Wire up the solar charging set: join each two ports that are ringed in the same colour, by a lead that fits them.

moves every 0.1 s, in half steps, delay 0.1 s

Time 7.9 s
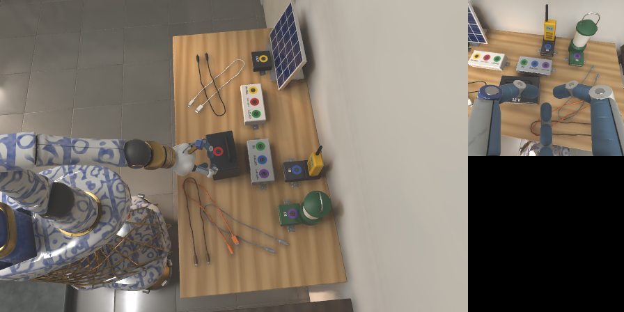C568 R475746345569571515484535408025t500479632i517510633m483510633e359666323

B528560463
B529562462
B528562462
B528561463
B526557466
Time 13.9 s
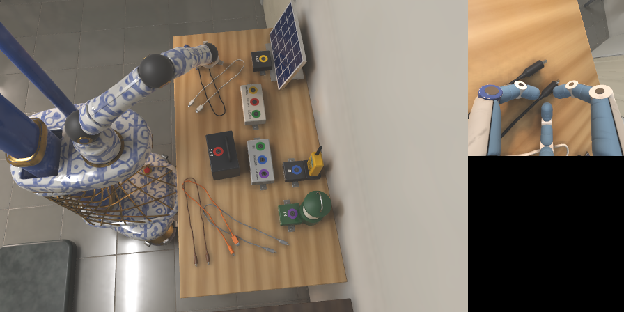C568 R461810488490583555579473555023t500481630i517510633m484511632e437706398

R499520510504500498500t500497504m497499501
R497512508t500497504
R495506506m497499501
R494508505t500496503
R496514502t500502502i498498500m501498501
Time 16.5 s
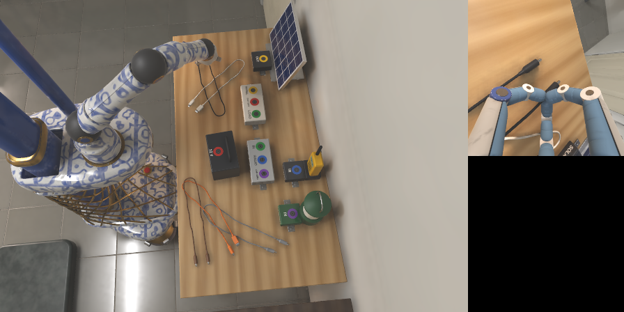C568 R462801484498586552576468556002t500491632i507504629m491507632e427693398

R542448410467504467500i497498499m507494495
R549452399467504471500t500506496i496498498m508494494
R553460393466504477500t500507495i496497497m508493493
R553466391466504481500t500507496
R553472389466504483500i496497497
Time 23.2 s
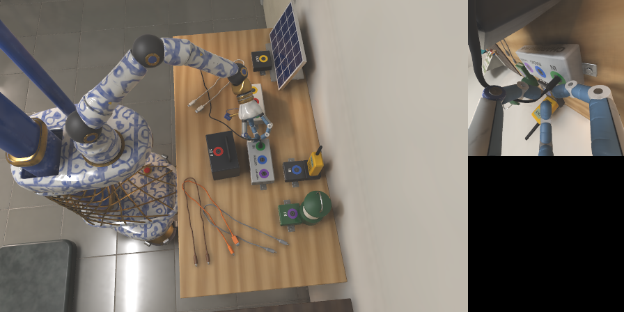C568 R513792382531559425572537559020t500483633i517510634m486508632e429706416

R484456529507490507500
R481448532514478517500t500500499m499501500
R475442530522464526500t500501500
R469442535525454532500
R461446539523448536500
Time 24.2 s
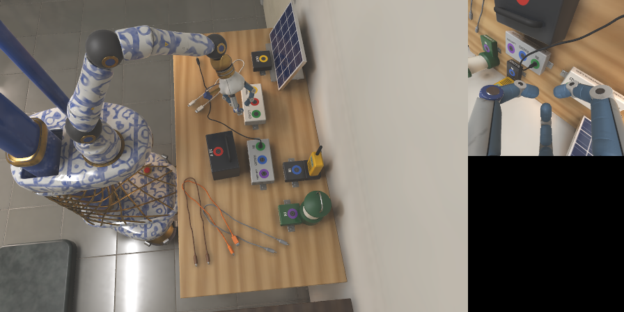C568 R495769406530590468496535594025t500480633i518511633m482510633e408678394

R437510564502444548500
R439522563500444550500
R443534559499444554500
R449544555497446556500
R456554548497450558500
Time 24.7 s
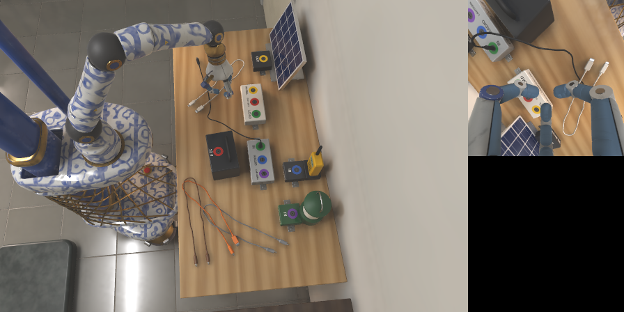C568 R479772421504597477443521580025t500480633i518511633m482510633e413681394

R459560540497452560500
R466564529497456558500
R470566525497462556500
R473566516498472544500
R476562506499482530500
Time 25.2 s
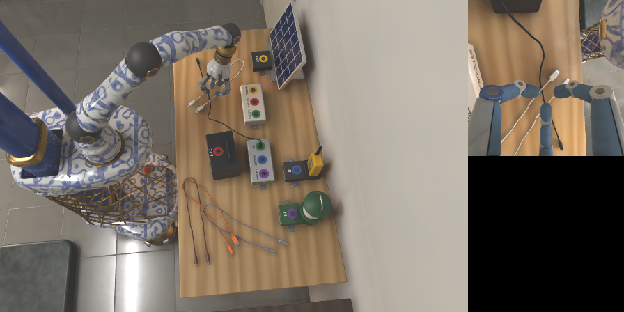C568 R467789431462587467414480546025t500480633i518511633m482510633e434704404

R480548498499492516500
R488532497
R494514497500500500500
R498504498
hold
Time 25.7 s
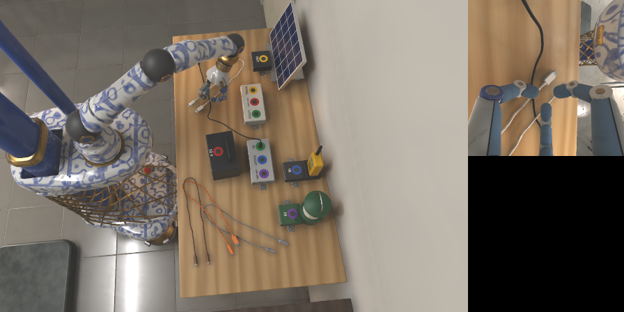C568 R463798431456582464414471541025t500480633i518511633m482510633e437709405

hold
R490516499500496500500
R480532498500494500500
R475540494500494500500
R477540492500494500500
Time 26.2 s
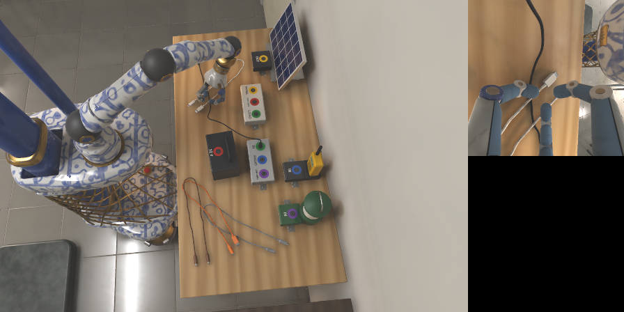C568 R460804430457582463412471538025t500480633i518511633m482510633e437709405

R481534490
R485524489
R489518491
R493514493
R494514495
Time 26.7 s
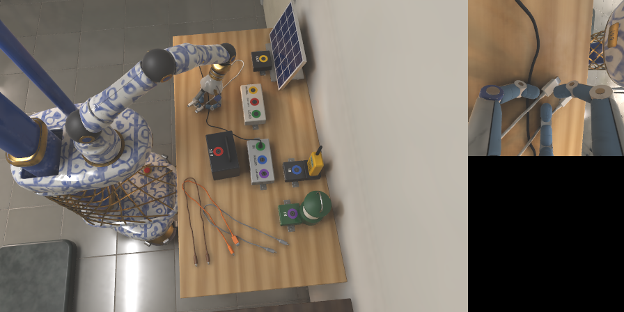C568 R457809428458583462411472537025t500481632i518511633m482511632e437709405

Rt500498501
Rm500498501
hold
Rt500498502
R495510494
Rt500501502i497498500m501498501
Rt500504501i495497499m504497500
Ri495497500
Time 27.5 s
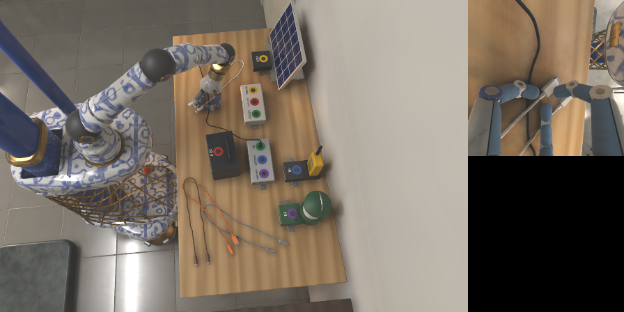C568 R457809428458583463411472537023t500481632i517510633m483511633e437709404

Rt500504501i496497500m504496500
Rt500503501i496497500m504496500
Rt500503501i495497500
R498508496t500503501i495497500m504496500
Rt500504501i495497500m504496500
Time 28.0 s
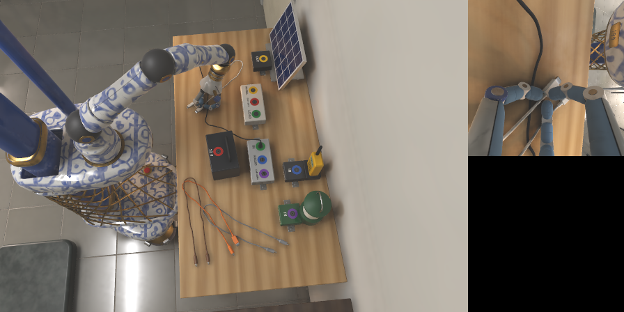C568 R457809428458583463411472537010t500487632i510506633m488509633e437709404

Rt500504501i495497500m504495500
Rt500504500i499500499m504495499
Rt500500499i498499499m500497499
Rt500503498i495497496m504495496
Rt500504497i494496496m505494495
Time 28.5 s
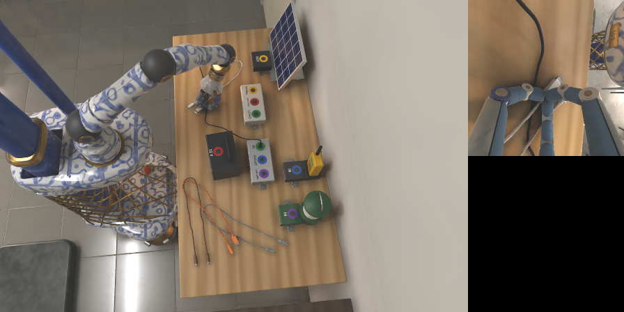C568 R457809428458582462412471537004t500490632i507504633m491508634e437709404

Rt500504498
hold
Rt500504498i495497497m506494495
hold
Rt500505497i494497496m507494494
R498498498i493496496m508493494
R498492498t500506496i493496495m508493493
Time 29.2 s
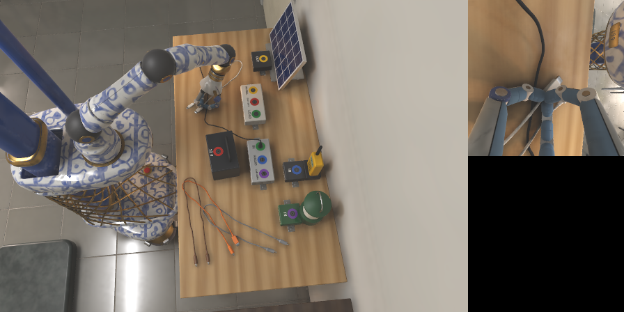C568 R456810428457582462412471537001t500490632i504502631m492507633e437709404

R498484498i493496495m509493493
R500474498t500505497i494497496m508493494
R504456496501502492500t500504498i495497497m506494495
R507436489504504482500
R512418481511506467500t500505497
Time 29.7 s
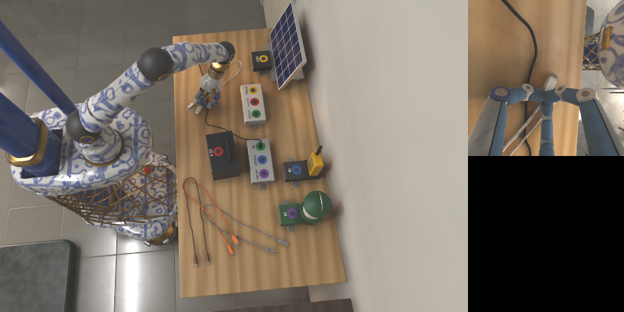C568 R457802427460584463411474537000t500490632i504502631m492507633e433701401

R520408472514508457500
R529402461516510452500
R534404455518512452500i494497496m506494494
R542408448518512452500i495498496
R547412442518512454500
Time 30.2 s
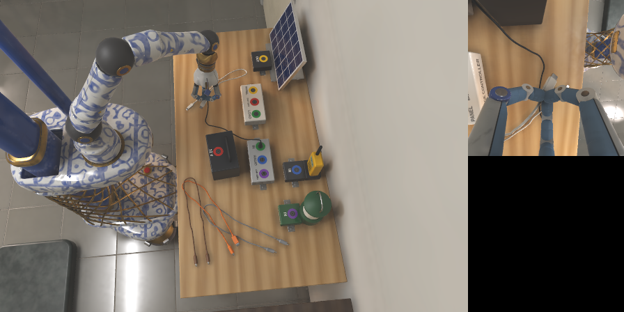C568 R465779418495598479410505544000t500490632i504502631m492507633e408677387

R555422435518512458500
R562432426519512460500
R566444422519514462500
R569456420519514464500
R575470415519514466500i494497496
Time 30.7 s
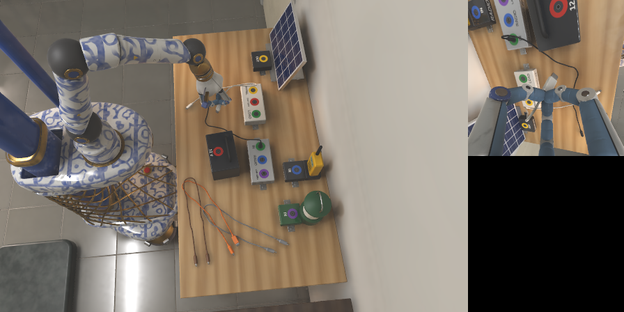C568 R482761401529595494423527557000t500490632i504502631m492507633e391669379

R579486411519514466500t500506496i493497495m507494493
R579506413519516468500t500507496i493496495m508493493
R577524413520516472500i492496494
R573548419520516474500
R566566426520516476500m509493492
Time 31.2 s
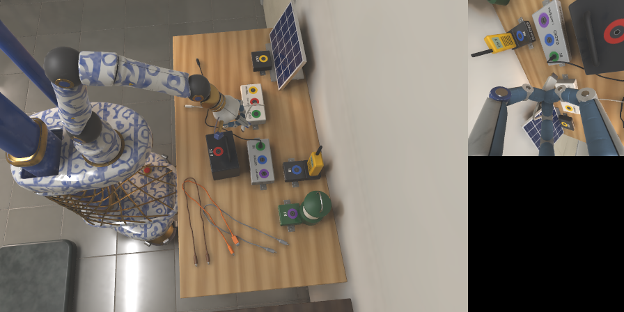C568 R503761378554584505440534572000t500490632i504502631m492507633e397671371

R555582439519516482500
R544586452515514487500
R530580471509508491500
R517570484506504495500
R507554493
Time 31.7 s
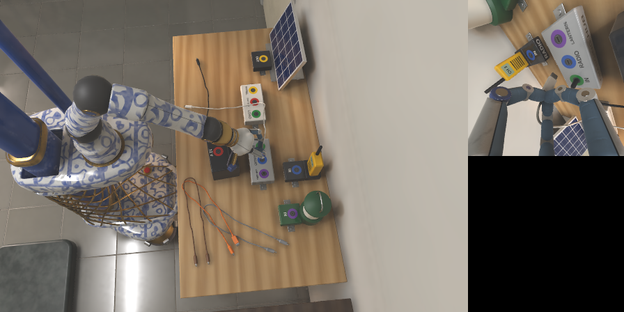C568 R515780365564576508453531583000t500490632i504502631m493507633e412681357

R502538498t500506496i493496495m507493493
R500518500t500505497i495497496m506494495
hold
hold
R498504502504504500500t500506496i493496495m507493493
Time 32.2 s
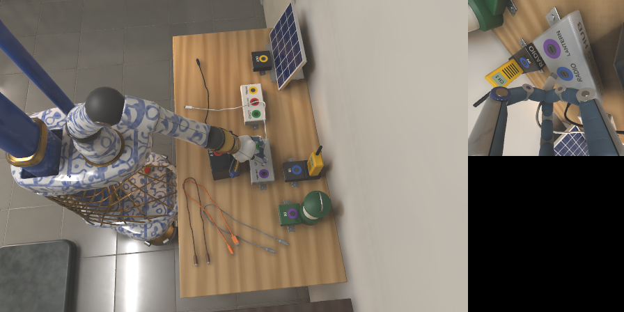C568 R515787365565576508453531583000t500490632i504502632m493507633e415683355

R498506504506508501500t500509494i490494492m511491490
R500508504508512503500i489494491m512491489
R501508506508512503500
R501510506510512501500t500510494
R498510504510514501500
